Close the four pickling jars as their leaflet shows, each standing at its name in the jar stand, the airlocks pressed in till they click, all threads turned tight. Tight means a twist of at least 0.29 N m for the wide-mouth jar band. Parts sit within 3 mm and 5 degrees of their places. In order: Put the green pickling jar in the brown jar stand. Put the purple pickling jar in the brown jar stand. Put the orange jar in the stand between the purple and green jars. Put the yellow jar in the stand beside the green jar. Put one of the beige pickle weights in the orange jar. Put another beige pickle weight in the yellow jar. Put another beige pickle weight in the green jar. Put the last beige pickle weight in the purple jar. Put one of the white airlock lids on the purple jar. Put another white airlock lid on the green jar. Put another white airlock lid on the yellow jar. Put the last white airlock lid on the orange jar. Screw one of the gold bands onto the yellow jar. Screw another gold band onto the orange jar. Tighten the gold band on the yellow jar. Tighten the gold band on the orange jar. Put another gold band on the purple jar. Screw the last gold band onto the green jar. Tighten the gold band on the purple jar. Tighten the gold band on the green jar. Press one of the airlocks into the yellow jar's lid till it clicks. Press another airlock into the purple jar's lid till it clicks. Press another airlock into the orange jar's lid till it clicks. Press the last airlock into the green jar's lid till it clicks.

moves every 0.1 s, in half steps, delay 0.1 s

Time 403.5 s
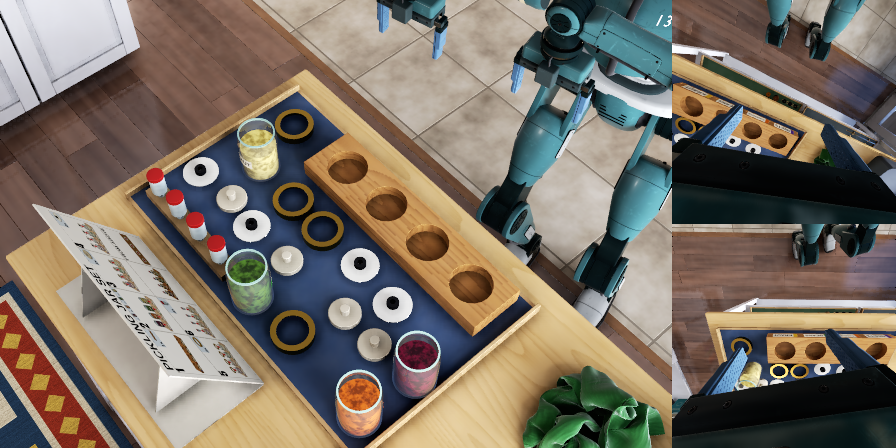C557 R527803549501600501581500441110e534748624 L585798507500600500581500442110e649755469

hold
B504501495
B513505482
B525509466
B536513451
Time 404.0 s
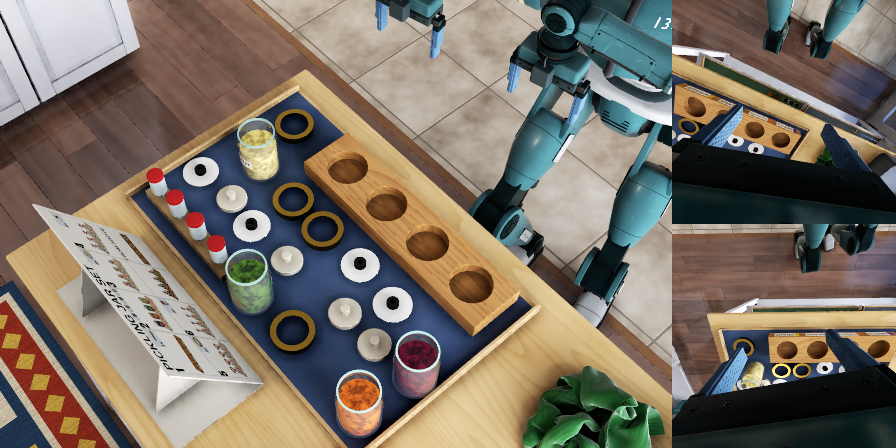C557 R523803551500600501576500436110e535748625 L579798504500600500577500436110e642755464

B545515440
B549516434
B549516433
B546515438
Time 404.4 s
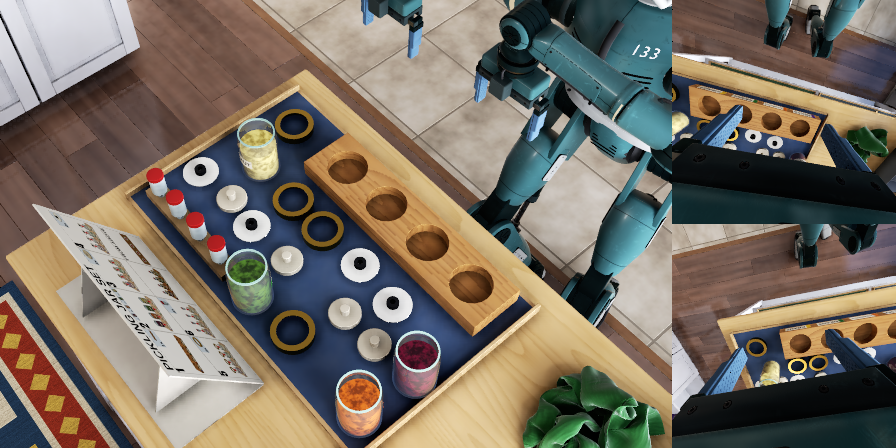C557 R515803553501600501564500423110e540748624 L562798498500600500565500424110e615755446

B539513447
B529509460
B517505476
hold
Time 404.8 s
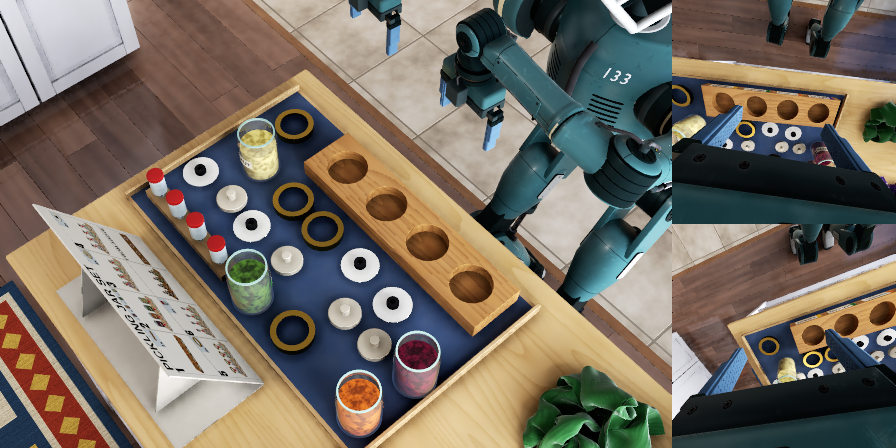C557 R509803557501600501554500416110e543748624 L548798496500600501555500416110e594755438

hold
hold
hold
hold
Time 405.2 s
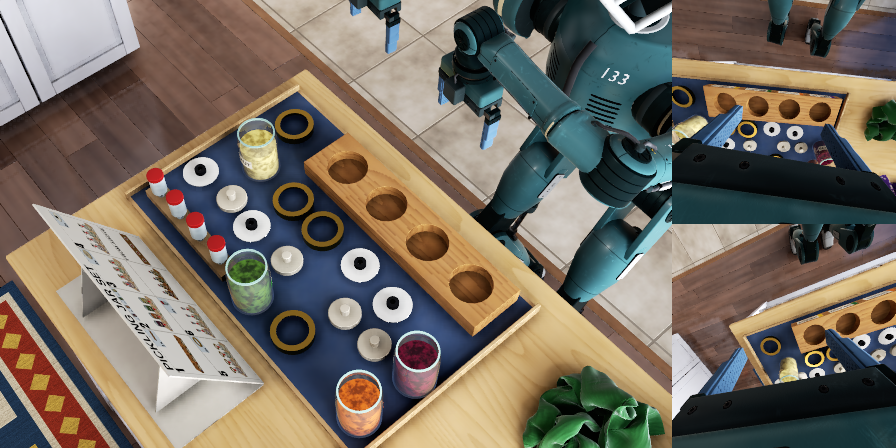C557 R509803557501600501554500416110e543748624 L549798496500600500555500416110e595755438

hold
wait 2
R497500503500504500500
R493498506497510501500
R487498512496518500500
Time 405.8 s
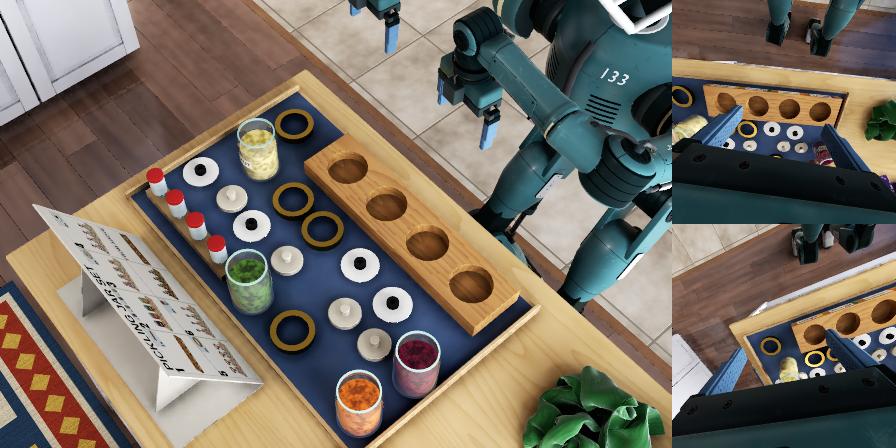C557 R509803557501600500552500415110e543749625 L548798496500600500555500416110e594755438

R482498519493526502500
R478498524491534501500
R474500529489542500500
R468502533486548497500
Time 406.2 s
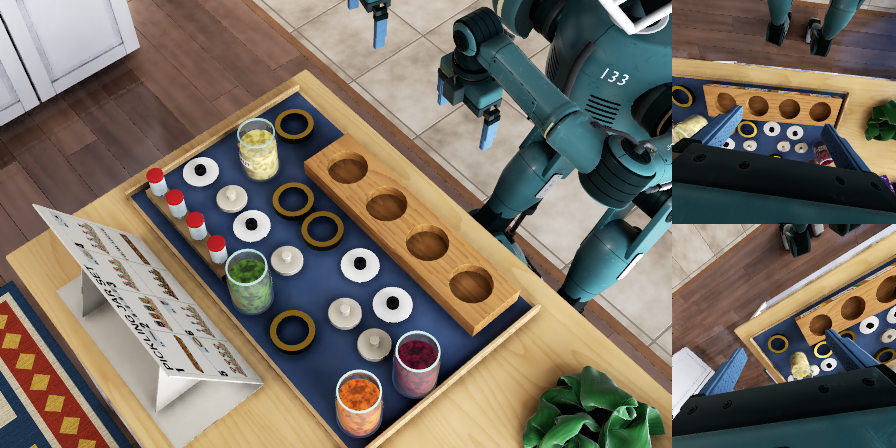C557 R504802563499600494528494404110e545754630 L549798496500600501555501416110e594755438

R465504536484554496500e512534530
R466510539485560494500
R464516538484564492500
R463522535481568488500
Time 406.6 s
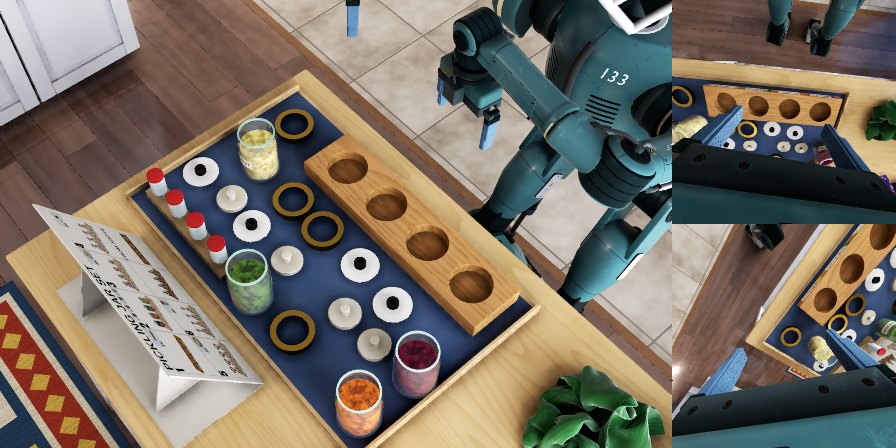C557 R496804571498598482484482403110e547763637 L549798496500600501555501416110e594755438

R463528531480570484500e499564525
R463536524480570480500e493570519
R464544516481570476500e489574513
R464548504482570474500e481574504
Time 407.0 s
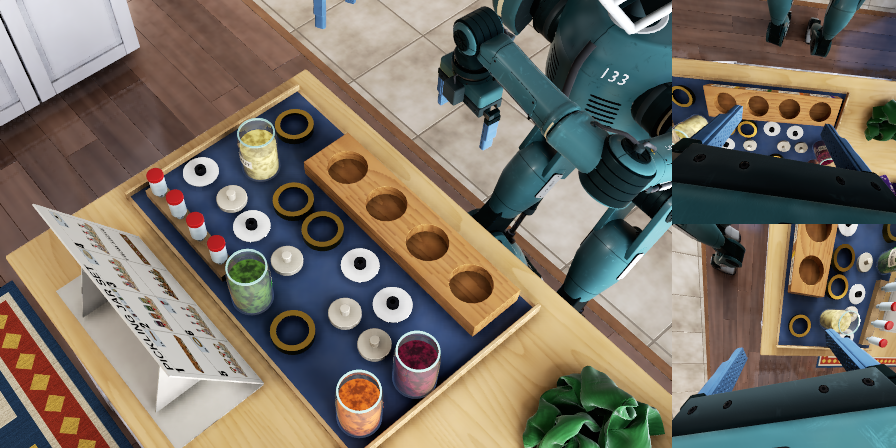C557 R489811576499595470440475424110e546778641 L549798496500600501555501416110e594755438

R466550489483568470500e474568495
R467554475487566467500
R468554460490562464500e459564474
R469550447494558466500e454558463
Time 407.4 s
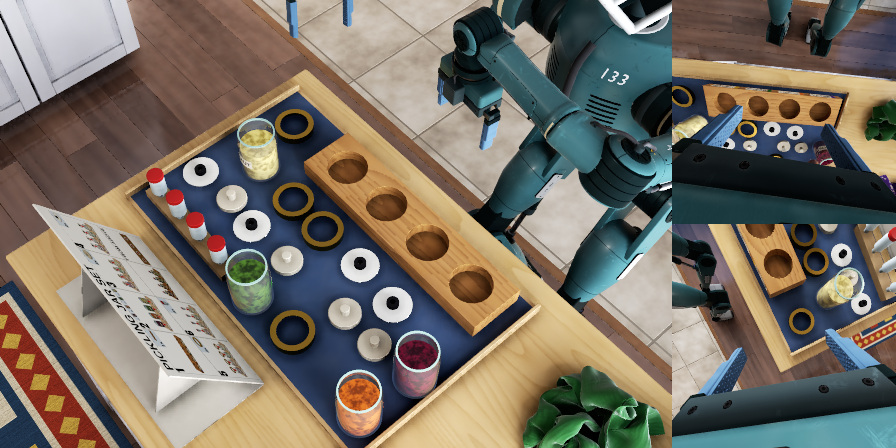C557 R482823573502591459407487466110e539792637 L548798496500600500555500416110e594754438

R471542436498556467500e450540456
R473534425501554468500e451532449
R475526420505550470500e449522442
R478520417510548474500e447508435
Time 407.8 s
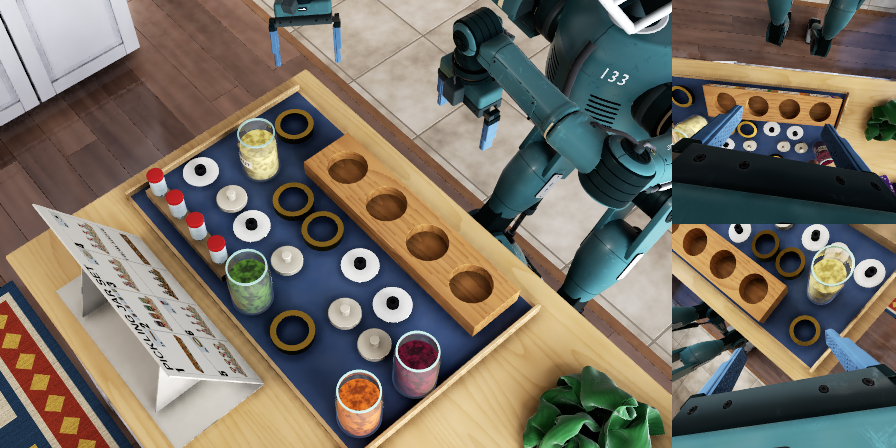C557 R476832559507590457401511507110e527800626 L548798496500600500555500416110e594755438

R479512419515548478500e452496435
R480510428517546479500e456488434
R481506442518544481500e463480439
R480502452520542486500e468468443
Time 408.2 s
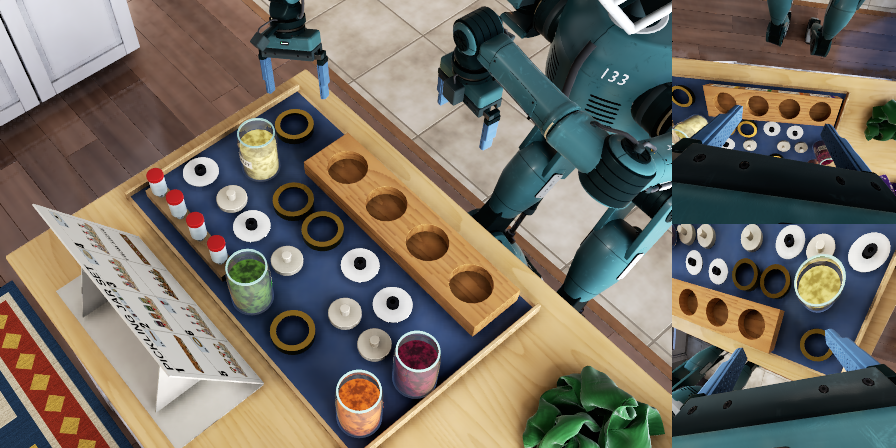C557 R471835541510593466415526546110e518798612 L548798496500600500555500416110e594754438

R478496462521542491500e473464447
R478490468522542493500e478462451
R477484476520540497500e484458451
R475480482518538503500e488458459
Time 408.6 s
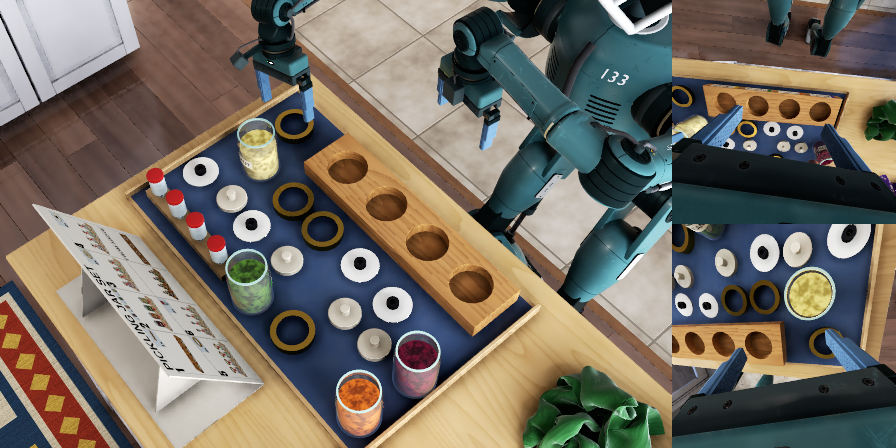C557 R466833534506598479435520574110e513789600 L548798496500600500555500416110e594754438

R475476488518536504500e493456463
R475474493517532506500e496458466
R478474496514530508500e498464471
R482476497512526509500e500470478
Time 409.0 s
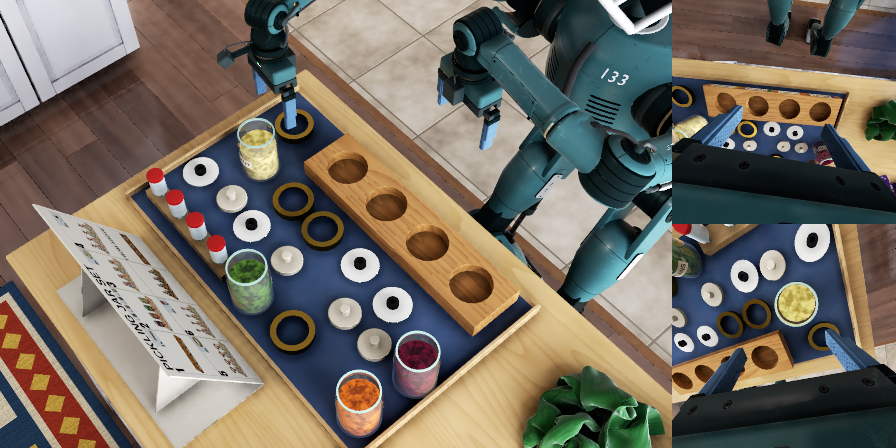C557 R461828532499599490453509588110e511780593 L548798496500600500555500416110e594755438

R483478500508520507500e502472484
R487480501506516507500
R491486501505512504500
R494492500
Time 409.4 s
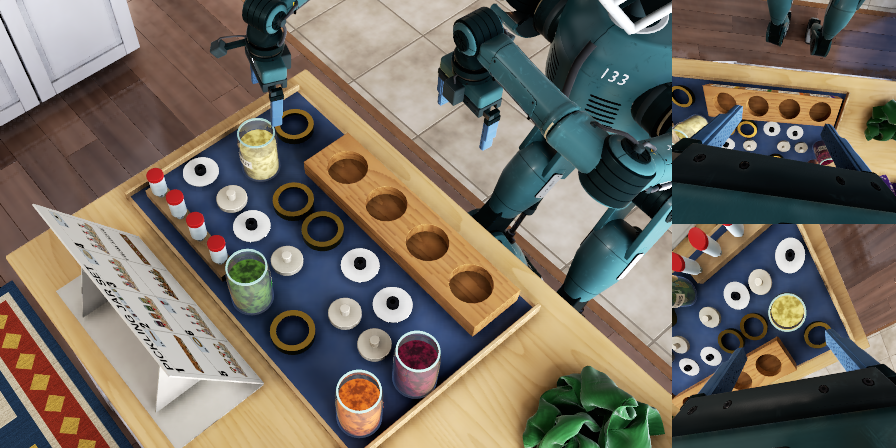C557 R458823532492600496466501594110e511776590 L548798496500600500555500416110e594755438

R497498501502502501500
hold
hold
hold
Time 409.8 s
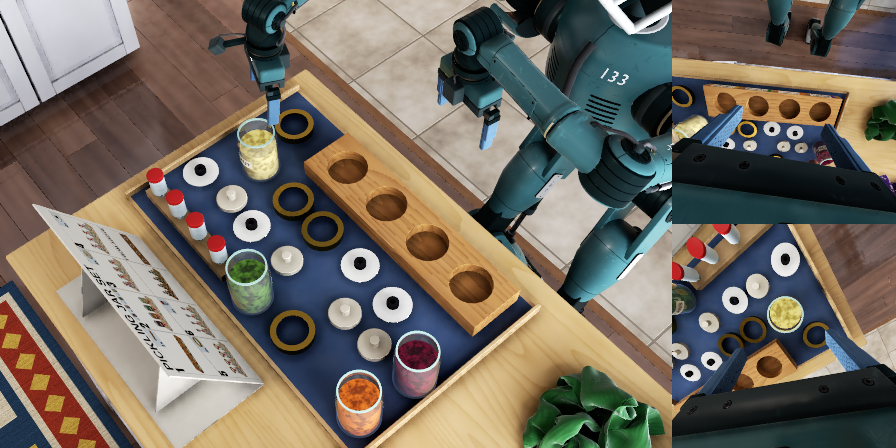C557 R457823532492600498468500595110e511776589 L548798496500600500555500416110e594755438

R498500489497498503492 L498502489500484500492
R497502473493494508500 L495504474500466500500
R496504454489492511500 L488510457499446502500
R495506438488490515500 L484516441499430502500
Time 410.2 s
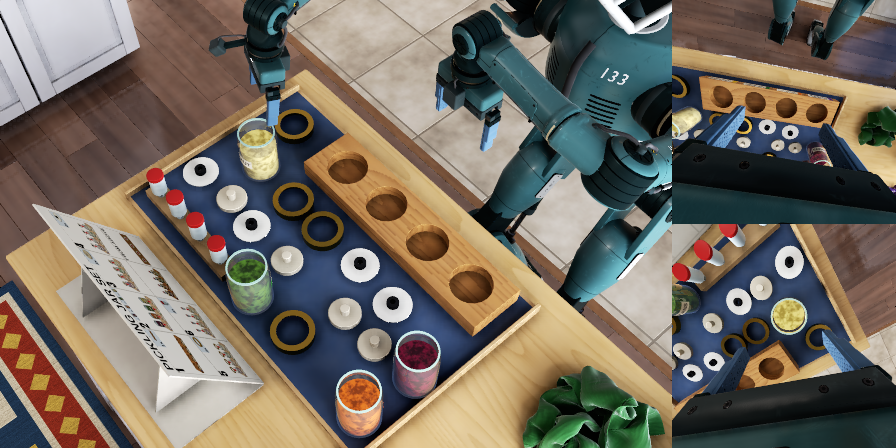C557 R456823529488599494465502594102e511776588 L548798492500600500568500427102e597755435

R494508421487488517500 L481524425499424502500
R492510409485488516500 L479532413499424502500e531506464
R492514403485488516500 L477538408501424503500e530508466
R493516401487488518500 L477542408500424504500
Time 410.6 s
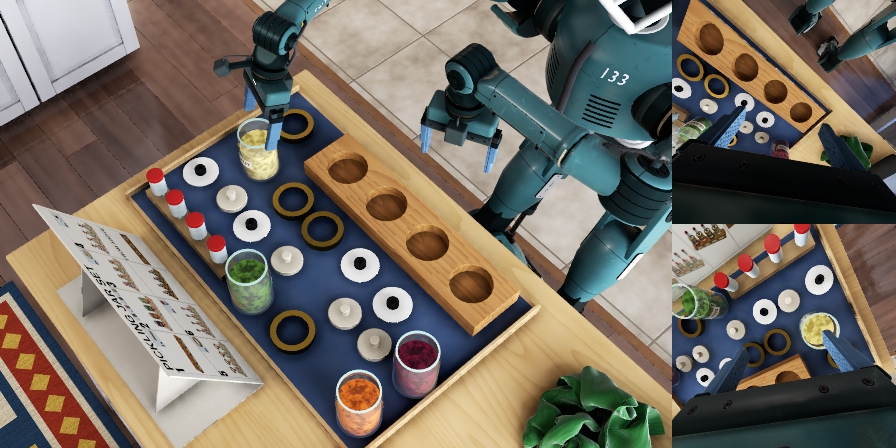C557 R454826508477595482456506590102e510778580 L543805473498600500598502483102e603756428

R493518399488490519500 L477544408500424504500
R493518401487490518500 L477546408501424503500
R493520401487490518500 L477548408501424503500
R493520401488490519500 L479548409500424504500
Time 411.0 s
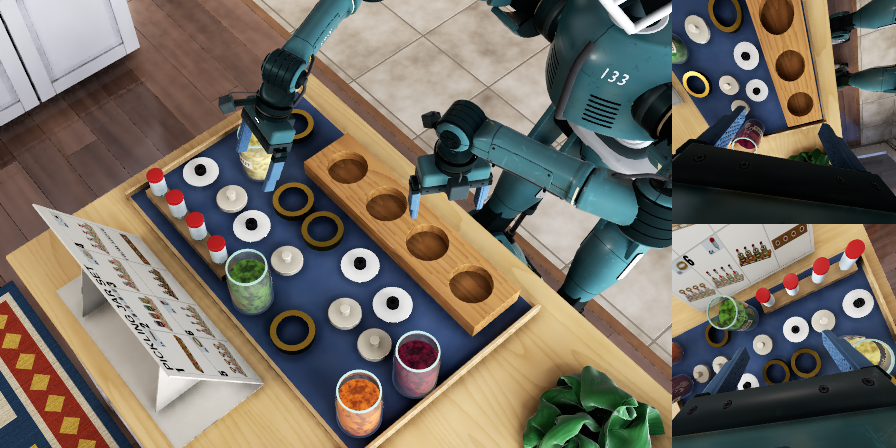C557 R453829489467590472449507586102e510781567 L538814455497600499594503533102e607761422

R493520401488490519500 L479548409500424504500
R492518403488490519500 L479546409501424503500e504518489
R492518407488490521500 L476546410501426503500
R493520412488490521500 L476546410500426504500
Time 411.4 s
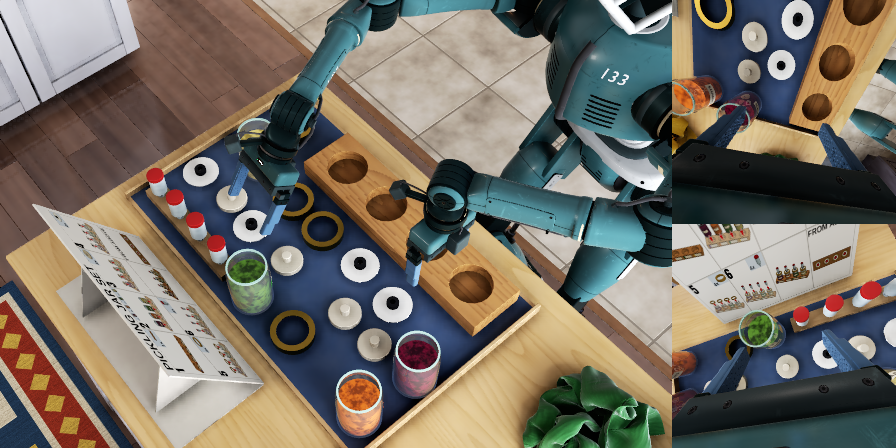C557 R451833468457582463441506581102e513786552 L534825435496600498561504579102e608766419

R494518425490492522500 L479544413502424505500
R495516440490492522500 L480540418502424505500
R493512461490492522500 L482534429502424505500
R492510476490492520500 L484528445502424505500
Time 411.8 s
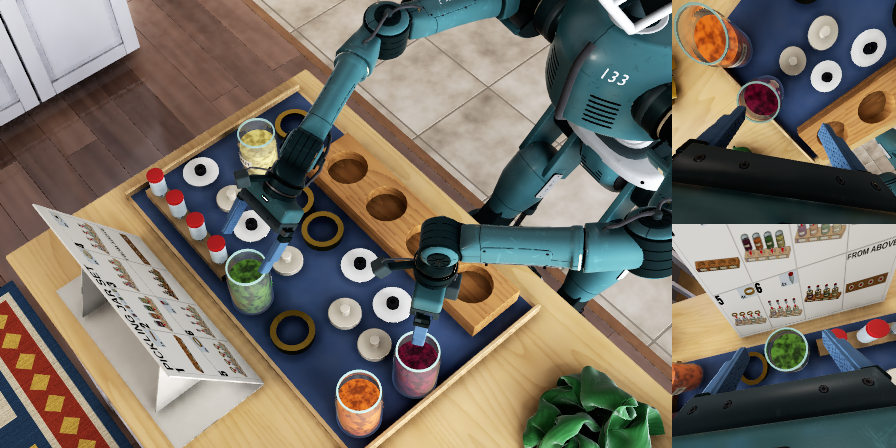C557 R450838452447570452435502576102e516791543 L529835415494600497501503600102e606772418

R496506488492496514500 L491520462502424505500
R500504496497498507500 L494516476502430505500
L496508488502450505500
L498504495501474503500e499496502
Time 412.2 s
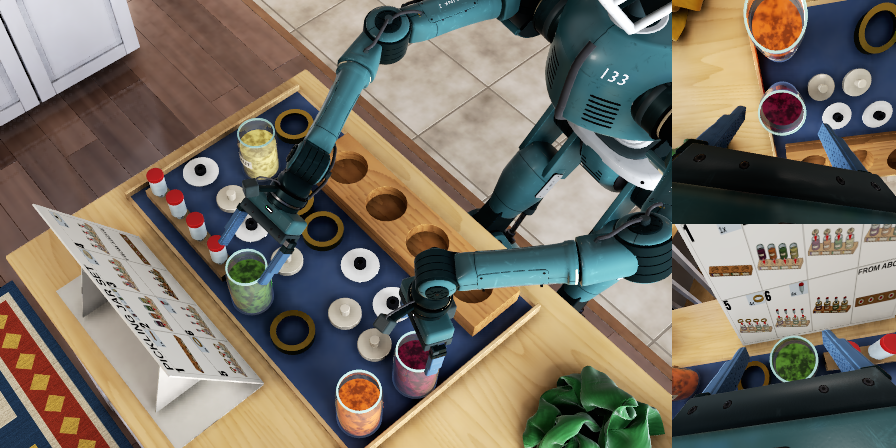C557 R449838451443565449433499574102e516792544 L527838409492600496453499588102e605774418

L500502500500490500500
hold
hold
hold
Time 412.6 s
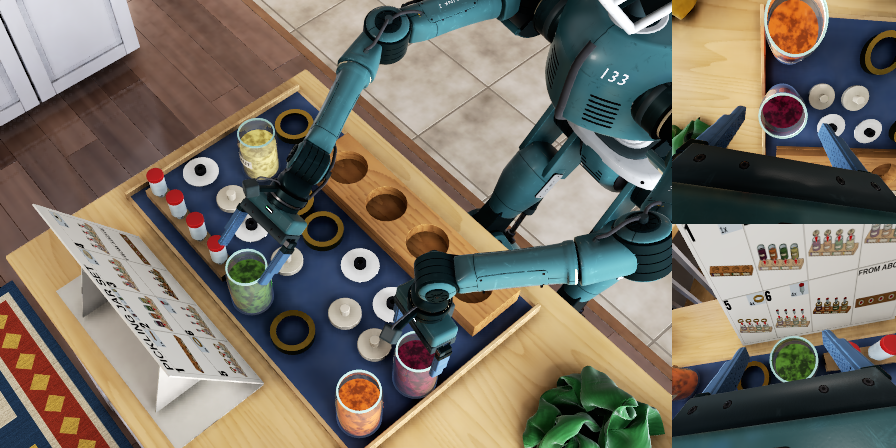C557 R449838451443565449433499574102e516792544 L527838409492600496449499586102e605773418

hold
R496510505e499496502 L502510501
R494522511 L504522501
R495534509 L504534501
R499544502 L500542500
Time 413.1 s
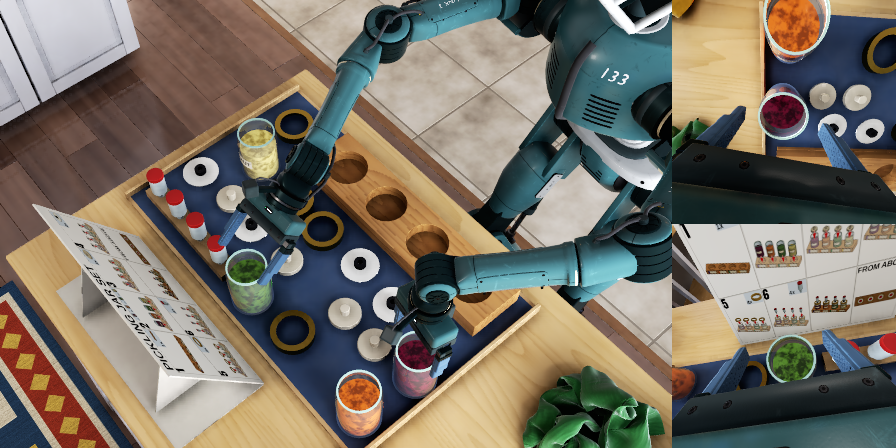C557 R448843452443565449433499574102e515793545 L528843409492600496449499586102e605775418

R501550498 L500548500
R501550498 L500548500
R499542502 L500542500
R500532500 L500530500
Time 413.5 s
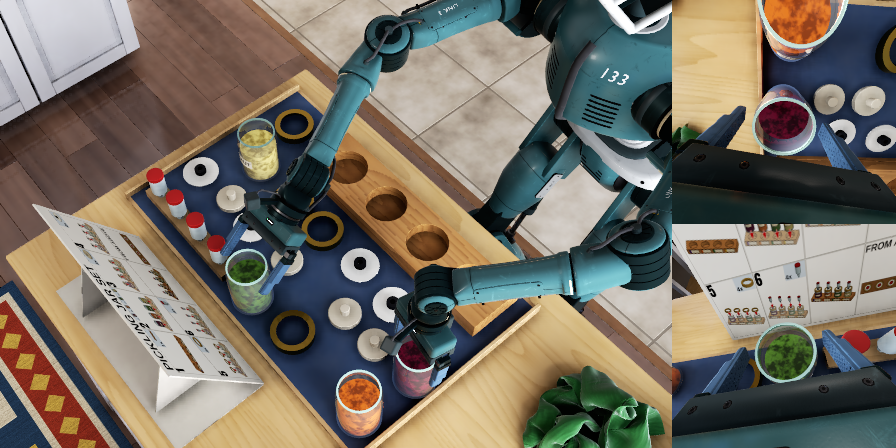C557 R448852452443565449433499574102e517799543 L528852409493600496449500586102e604780417

R500520500 L500520500
R502514501 L500512500
R500506500 L500506500
hold
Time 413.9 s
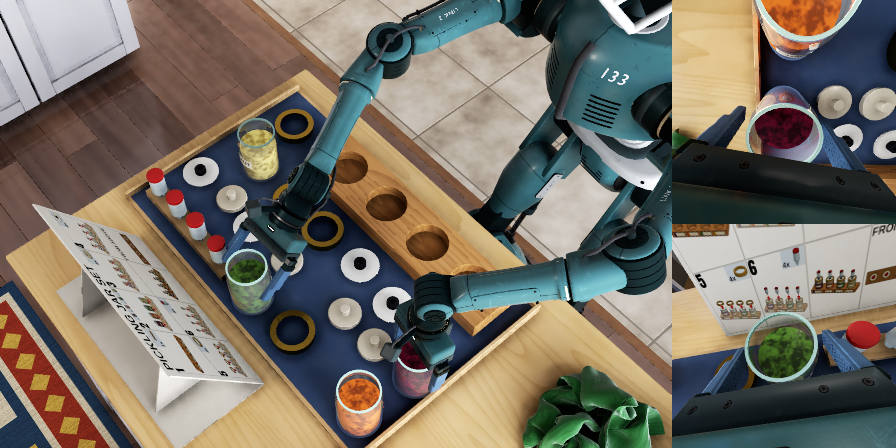C557 R449856452443565449433499574102e517800542 L528856409492600496449500586102e604781417

hold
R500500500500502500467 L500500500500500500467
hold
hold
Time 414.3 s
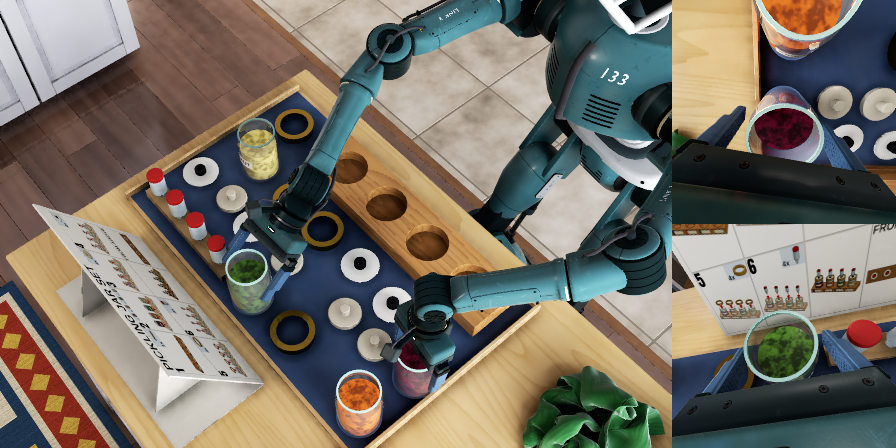C557 R449856452443565449433499574092e517800542 L528856409492600496449500586096e604781417

hold
hold
hold
R500496500500498500500 L500498500
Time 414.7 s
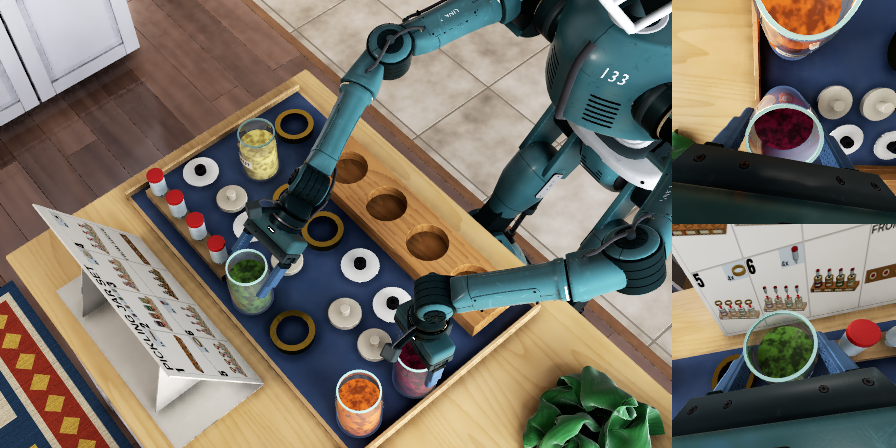C557 R448856452443565450433499574082e517800542 L528856409492600496449500586081e604781417

R501486498499496502500 L500488500
R504472500499492502500 L503476503
R516452508500488500500 L509458516499502502500
R530442522500486500500 L518446530
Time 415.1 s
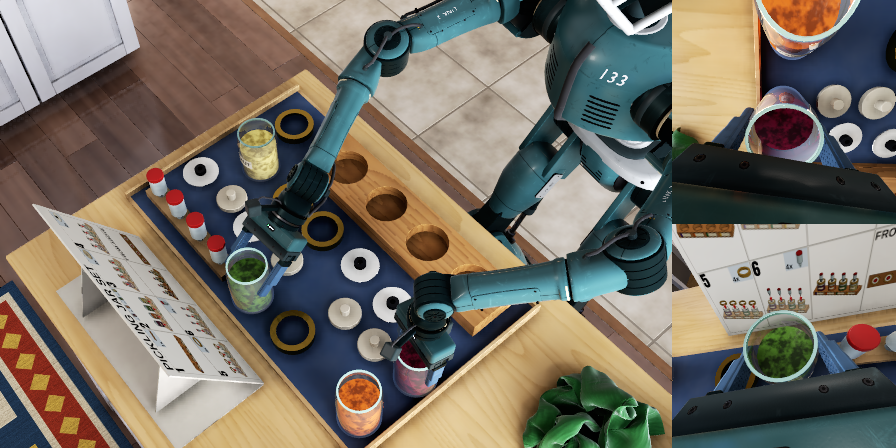C557 R451851453447565446428499570082e515798546 L529851411492600496450500587081e605779417

R552444539499484502500 L530442550500502500500
R570454552499482502500 L542448565500502500500e535450492
R582464559498482499500 L548456576500504500500e536450494
R586470562498482499500 L551462579
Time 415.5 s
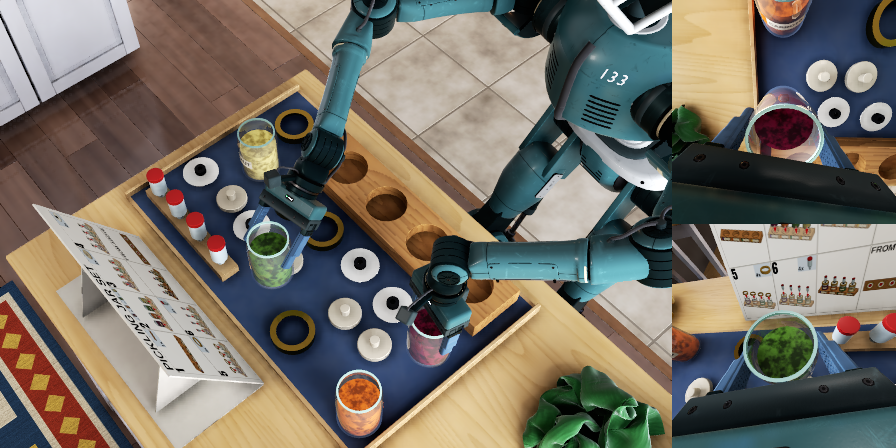C557 R466842464454565440420499560082e510789565 L538841425492600496452500588081e613769415

R589476564500484500500e494480590 L551468579
R589478564499484502500e500484585 L551474581500502500500
R589482564499482502500e505488583 L551480579500504500500
R589482564498482499500e509492583 L548488576
